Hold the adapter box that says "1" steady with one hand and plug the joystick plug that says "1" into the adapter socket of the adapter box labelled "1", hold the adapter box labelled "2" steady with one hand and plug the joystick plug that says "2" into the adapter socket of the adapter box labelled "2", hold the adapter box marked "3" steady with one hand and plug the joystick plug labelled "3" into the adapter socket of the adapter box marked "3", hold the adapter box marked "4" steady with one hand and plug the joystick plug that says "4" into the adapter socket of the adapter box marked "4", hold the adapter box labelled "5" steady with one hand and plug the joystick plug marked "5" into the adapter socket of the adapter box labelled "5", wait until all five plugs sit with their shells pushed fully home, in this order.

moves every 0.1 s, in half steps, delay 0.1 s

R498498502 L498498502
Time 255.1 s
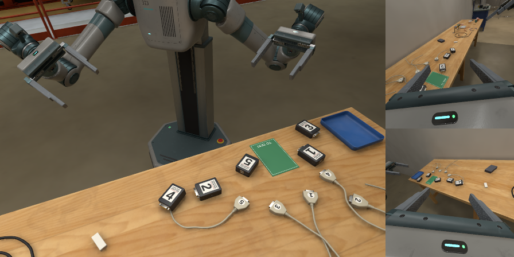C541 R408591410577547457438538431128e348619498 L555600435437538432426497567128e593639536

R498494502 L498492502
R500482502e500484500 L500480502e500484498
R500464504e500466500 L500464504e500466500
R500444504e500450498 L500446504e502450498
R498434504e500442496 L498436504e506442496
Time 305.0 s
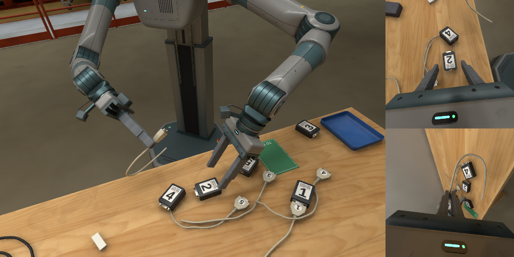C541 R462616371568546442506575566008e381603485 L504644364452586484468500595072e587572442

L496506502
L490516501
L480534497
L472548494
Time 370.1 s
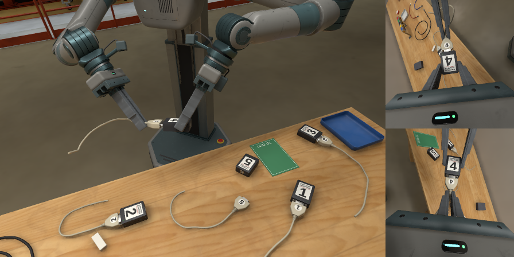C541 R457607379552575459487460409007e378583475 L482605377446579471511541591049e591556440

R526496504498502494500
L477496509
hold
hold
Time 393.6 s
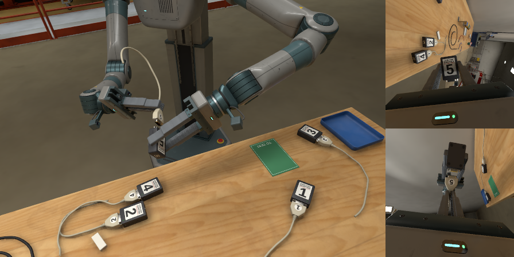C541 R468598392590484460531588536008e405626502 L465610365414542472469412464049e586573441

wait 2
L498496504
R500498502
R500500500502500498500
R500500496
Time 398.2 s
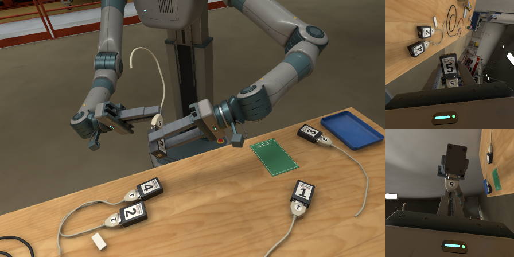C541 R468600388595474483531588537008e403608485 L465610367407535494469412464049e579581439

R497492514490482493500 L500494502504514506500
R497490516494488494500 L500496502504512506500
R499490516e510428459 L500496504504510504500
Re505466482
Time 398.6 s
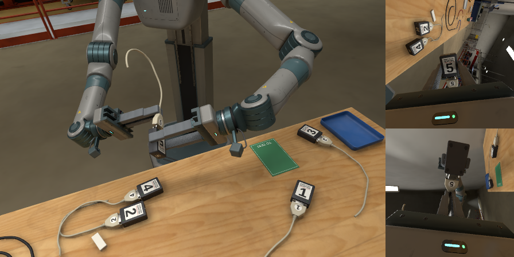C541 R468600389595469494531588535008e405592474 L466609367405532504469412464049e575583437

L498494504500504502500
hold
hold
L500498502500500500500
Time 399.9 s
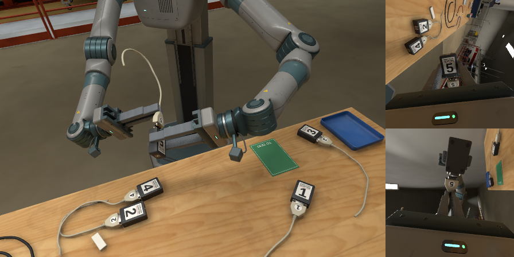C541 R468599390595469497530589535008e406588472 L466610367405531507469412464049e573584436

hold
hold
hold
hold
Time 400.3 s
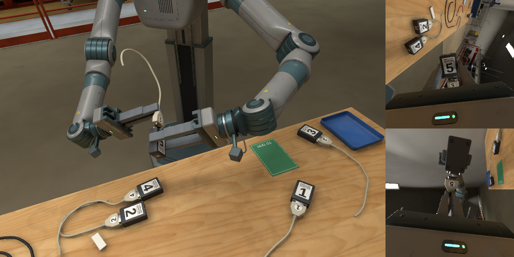C541 R467599391595468497531588535008e405589472 L466609367405531507469412464049e573584436

hold
hold
Re501482490
hold
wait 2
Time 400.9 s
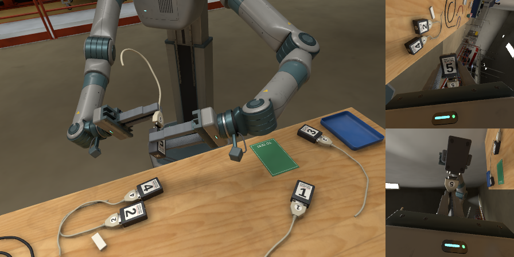C541 R467599390595468497531588535008e405588472 L466609367405531507469412464049e573584436

hold
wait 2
R499494514e496524508
R495494518e493552522
R490496529500498500500e488574543 L498496506
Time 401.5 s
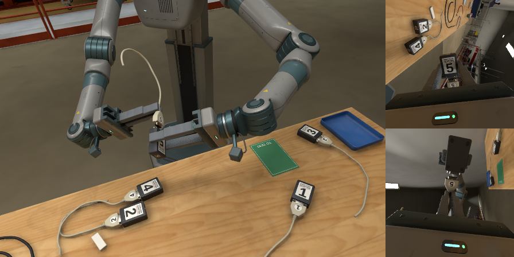C541 R468599391595468497530589535008e405588472 L466609367405531507469412464049e573584436

R486496539e487580547 L496496508
R483496547e487578547 L493496518
R483496553498498498500e487568549 L490496529
R481496555e489562545 L487498545
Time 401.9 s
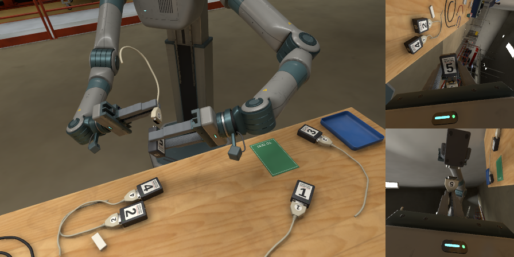C541 R465599396595469498530589536008e403602480 L465609368405531507469412464049e574584436

R481496555498496498500 L483498557
R479496555 L480498565
R481496553500496498500 L478496567
R481498549500496498500 L478498565
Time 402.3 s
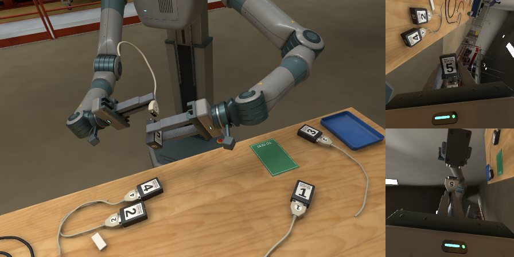C541 R462599404595468500530589536008e401613489 L462609377405531506469412464049e578584439

R485498545 L479498559
R486498535 L485498547
R491498525 L490498533
R495498514
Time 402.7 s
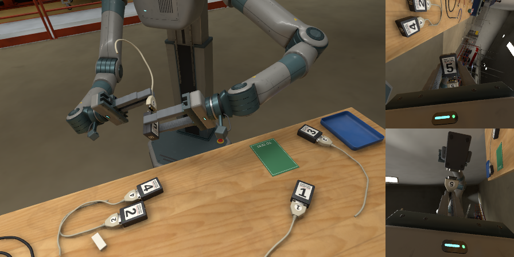C541 R460599411595468501530588536008e399619495 L459609385405531507469412464049e582583442

L497498510
hold
R498496504 L498496504
hold
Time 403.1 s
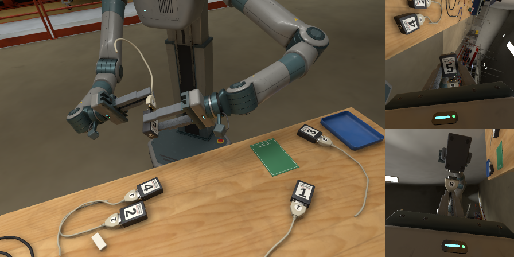C541 R459599412595468501530588536008e398620496 L459610387405531507469412464049e583583443

hold
hold
R500500500
R500502498498500498500
R500502494
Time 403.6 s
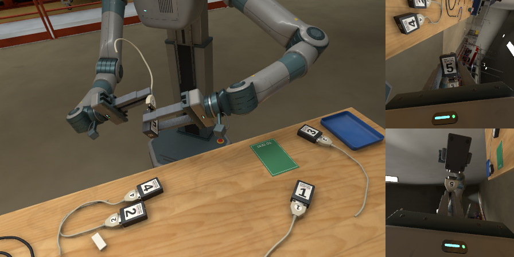C541 R459599412595468501530588536008e398620496 L459609387405531507469412464049e583583443

R500504492
R500502492
R500502492
R500500494 L500496504
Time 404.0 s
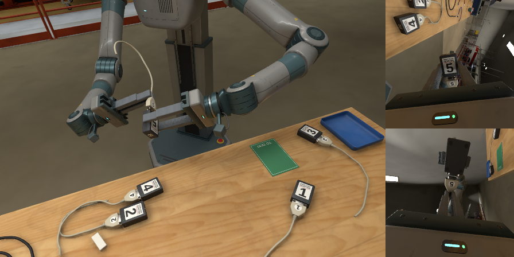C541 R459600410594467501531588535008e399618494 L459610387405531507469412464049e583583443

R500500496 L500496506
R500500496500502502500 L498494508500502500500
R500502494 L499494510
R500502494 L497494512
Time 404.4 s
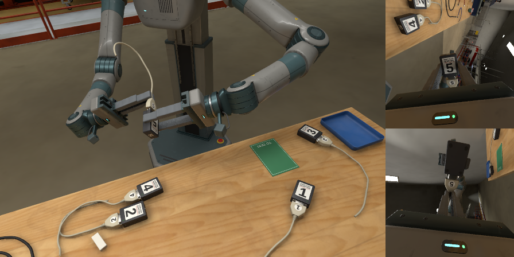C541 R460600409594467502530589535008e399617493 L459609387405531506469412464049e583583443

L497496512502504502500
L497496514502504502500
hold
R498502496
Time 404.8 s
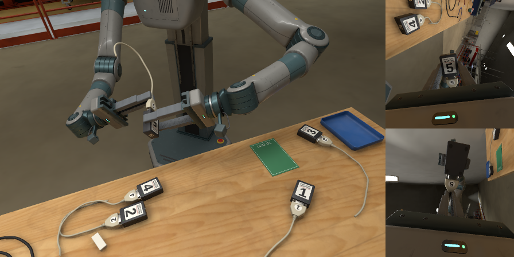C541 R460601409594467502530589535008e399616492 L459609387405531506469412464049e583583443

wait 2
R498502494502506502500 L497494514
R500502492 L497492516
R499502488 L495492518502506502500
R497504486502506502500 L495492520
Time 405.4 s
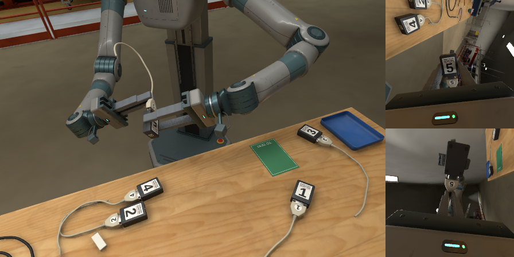C541 R460601409594467502530589535008e399616492 L459609387405531506469412464049e583583443

R497506484504506502500 L495492522502508502500
R497506484504508502500 L495492524
R497506482
hold
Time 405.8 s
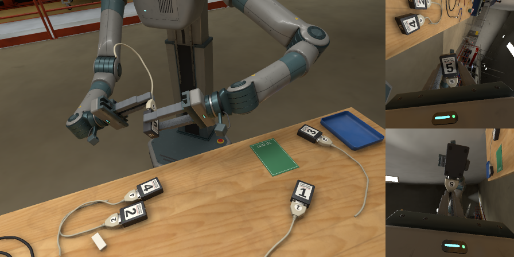C541 R460601408594467502530588536008e399616492 L459609387405531506469412464049e583582443

hold
R497506486
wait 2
R497504490502508502500 L493492522
R496504492 L493494520
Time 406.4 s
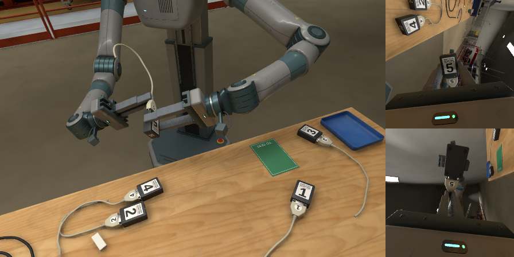C541 R460601407594467502531588536008e399615491 L459609386405531506469412464049e583582443

R496502496500506502500 L493494516502506502500
R496500500 L493496510502502502500
R496498504500504500500 L494498508
R498498506500502500528 L496498506502500500500
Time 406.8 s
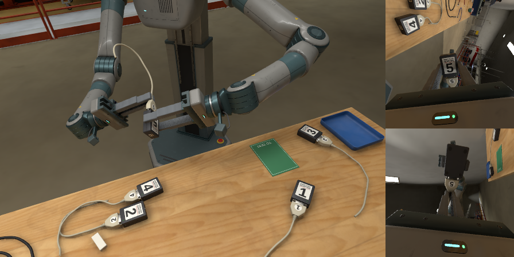C541 R460601407594467501531588535008e399616492 L459609387405531506469412465049e583583443

L498498504500500500500
hold
R498498504
hold
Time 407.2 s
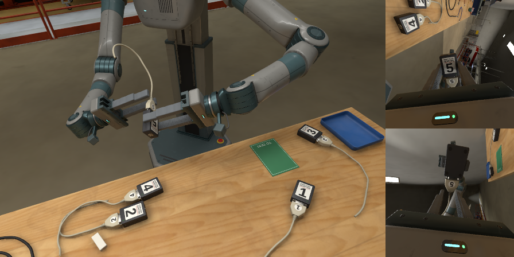C541 R460601408594467501531588535036e399617493 L459609387405531507469412464049e583583443

R490500505
R482504505
R462510506
R441514512
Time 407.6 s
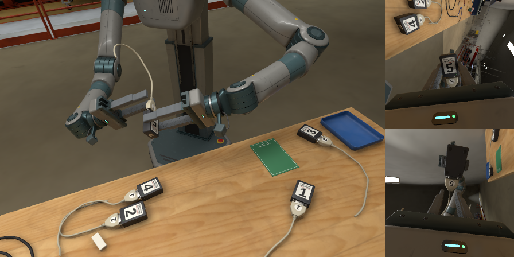C541 R458601408594467500531588535036e398617493 L459609387405531507469412464049e583583443

R417518521 L500498502
R398520532 L502498500498500498500
R382516545 L512500495496502494500
R377512553e438514534 L523504491489504489500
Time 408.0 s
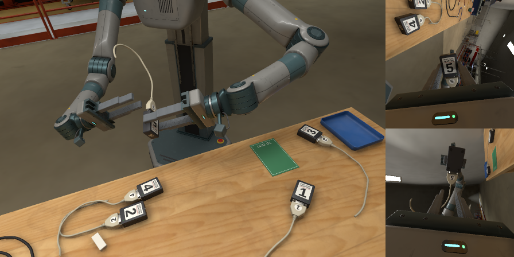C541 R444605411594467500531588535036e391617495 L459610386405531507468412465049e583583443

R385506555 L541510482483506479500
R401502550 L555514475476510471500
R428498538 L566514466472512468500
R453498527 L572518464472514466500
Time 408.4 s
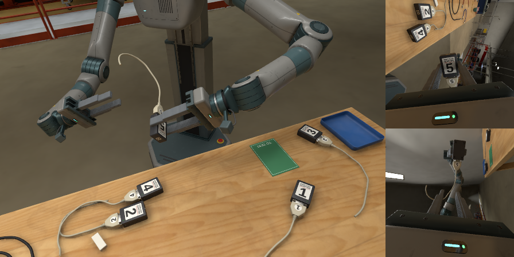C541 R426606419594467500531588535036e381620501 L466612383410543507457413475049e584579442

R475498517 L576518461472514464500
L576518463472516464500
L576518463472518462500
L576516463474520461500
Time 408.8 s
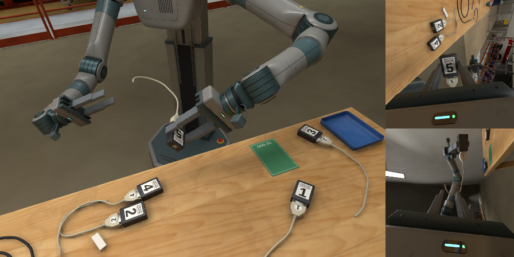C541 R422606421594467500531588535036e378621504 L478615377421561506439421493049e585572439

L578516461476520461500
L578514461476522463500
L578514463478524463500
L578514463478524463500
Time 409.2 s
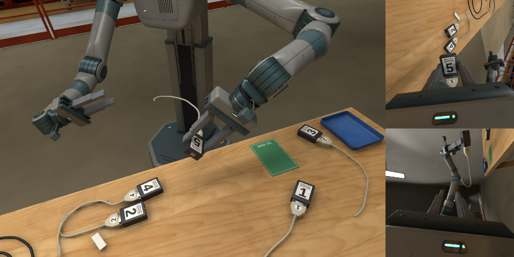C541 R421606421594467500531588535036e378621504 L491618370437577504423437512049e584568437

L578514463480524461500
L578514461480526461500
L578514461482526461500
L578514463484528461500
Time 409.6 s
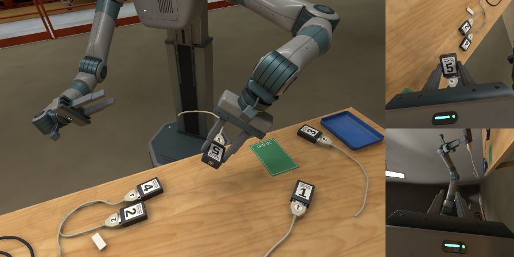C541 R422606421594467500531588535036e378621504 L505621363455589503415457530049e581565434

L576522465486528461500
L576532465488528461500
L570552468490528463500
L562574472492528462500
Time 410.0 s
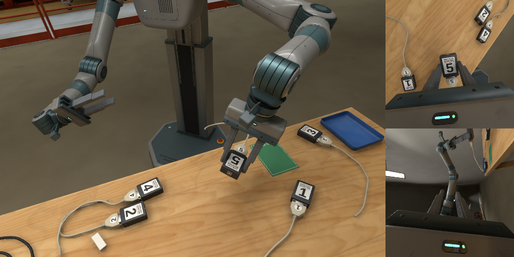C541 R422606421594467500531588535036e378621504 L518626357476597501414479547049e577563430

L553594477492526466500
L541608484494522472500
L527608490495516480500
L516600495497510488500
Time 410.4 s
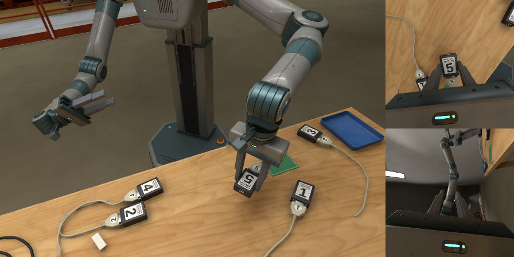C541 R422606421594467500531588535036e378621504 L526641353494600500419495559049e572566428

L506580500498504492500
L502558502
L498534504
L500516504
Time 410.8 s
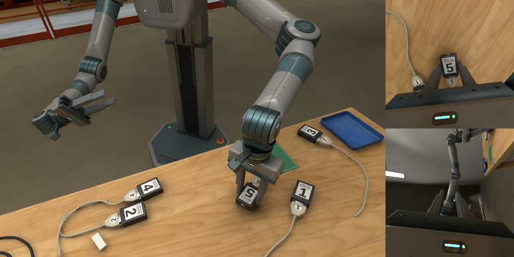C541 R422606421594467500531588535036e378621504 L528655352499600499421499561049e568572427

hold
L500502502500500500519
L498498502
L498498502
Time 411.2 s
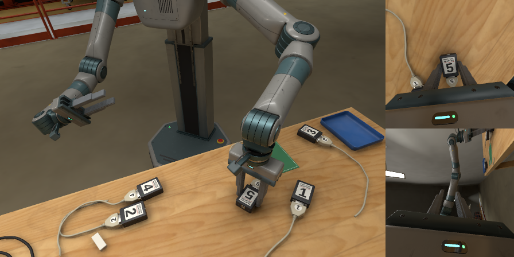C541 R422606421594467500531588535036e378621504 L528657352499600499421500561066e568573427

hold
hold
hold
R500498502500500500540 L498486504
R498498502500500500540 L500472504
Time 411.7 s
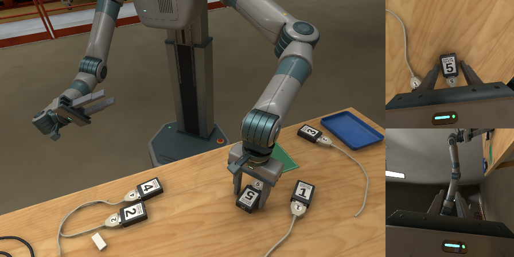C541 R422606421594467500531588535041e378621504 L528657352499600499421500561068e568573427

R498498504500500500540 L500446502
R498498504498500500540 L500422504500500500540
R500498504498500500540 L500398502500500500540
R500496504500500500512 L500382504500500500540
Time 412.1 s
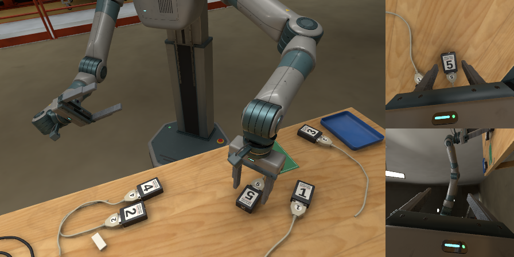C541 R421606421594467500531588535127e378621504 L528648352499600499421500561091e569570427

L500374504500500500522
L502372504
L500380504
L500394504
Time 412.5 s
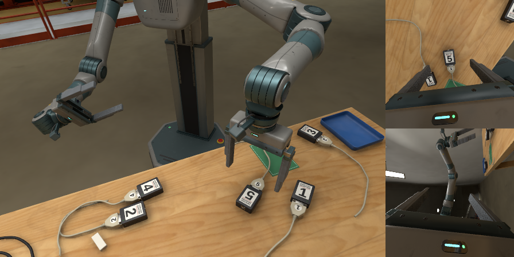C541 R422606421594467500531588535128e378621504 L528628352499600499421500561128e572563427

L500418504
L500442502
L500466502
hold
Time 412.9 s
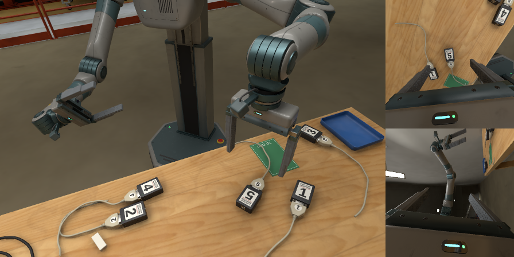C541 R422606421594467500531588535128e378621504 L528615352499600499421500561128e573557426

hold
hold
hold
hold
